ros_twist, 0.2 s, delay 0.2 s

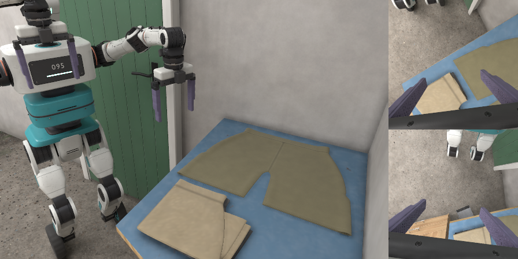R 429 -83 1214, 0 0 -100, 0 100 0, 128. L 623 241 1074, 0 0 -100, 0 100 0, 128. Base. Camera 1384 -279 1533, -68 54 -50, 62 78 1

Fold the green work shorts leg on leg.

right_twist: {linear: {x: 0.000, y: 0.000, z: 0.000}, angular: {x: 0.00, y: 0.00, z: 0.00}}
right_gripper: {position: 0.128}
left_twist: {linear: {x: 0.000, y: 0.000, z: 0.000}, angular: {x: 0.00, y: 0.00, z: 0.00}}
left_gripper: {position: 0.128}
cmd_vel: {linear: {x: 0.249, y: 0.000}, angular: {z: -0.01}}
